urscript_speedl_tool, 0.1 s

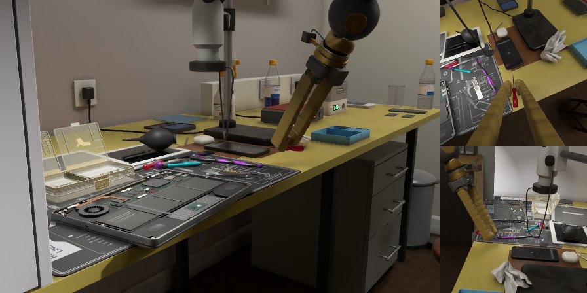R 153 215 1041, -32 85 41, 80 1 60, 11. Camera 274, 0 22 98, 100 0 0

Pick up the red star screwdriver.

speedl(in_tool([-0.013, 0.025, -0.003, 0.11, 0.07, -0.23]), a=5)
rq_move(255)
